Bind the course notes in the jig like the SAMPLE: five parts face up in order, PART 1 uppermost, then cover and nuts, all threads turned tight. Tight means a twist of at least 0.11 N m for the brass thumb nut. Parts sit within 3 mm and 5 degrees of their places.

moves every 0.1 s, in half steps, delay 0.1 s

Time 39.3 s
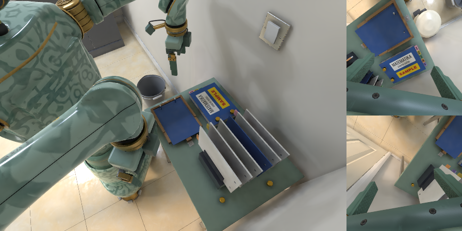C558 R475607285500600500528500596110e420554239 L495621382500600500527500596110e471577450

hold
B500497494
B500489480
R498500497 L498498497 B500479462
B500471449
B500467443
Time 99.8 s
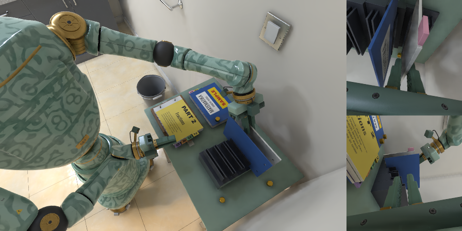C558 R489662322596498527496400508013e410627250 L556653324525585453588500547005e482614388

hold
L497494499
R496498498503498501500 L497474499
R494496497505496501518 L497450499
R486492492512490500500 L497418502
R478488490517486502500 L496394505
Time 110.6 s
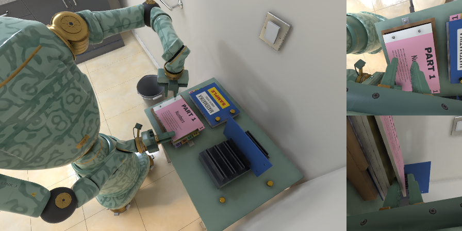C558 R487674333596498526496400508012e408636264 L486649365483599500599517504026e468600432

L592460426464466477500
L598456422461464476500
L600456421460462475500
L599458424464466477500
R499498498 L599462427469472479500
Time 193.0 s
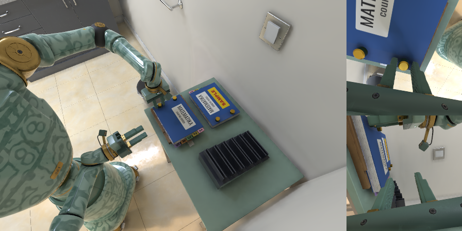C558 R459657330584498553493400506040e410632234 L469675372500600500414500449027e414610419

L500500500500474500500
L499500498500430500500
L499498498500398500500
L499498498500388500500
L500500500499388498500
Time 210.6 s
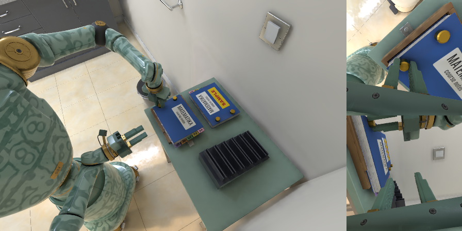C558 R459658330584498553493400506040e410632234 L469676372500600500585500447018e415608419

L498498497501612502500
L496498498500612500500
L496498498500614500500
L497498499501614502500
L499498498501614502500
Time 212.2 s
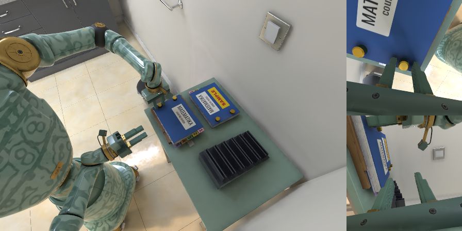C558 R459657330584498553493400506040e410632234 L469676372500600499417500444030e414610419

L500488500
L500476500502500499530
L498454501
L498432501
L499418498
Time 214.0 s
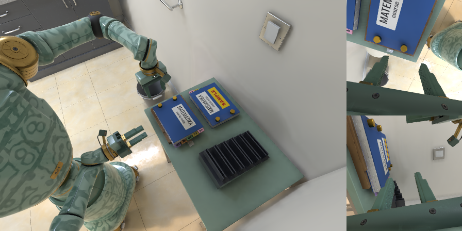C558 R459657330584498553493400506040e410632234 L469651372500600500417500444060e416600421

done
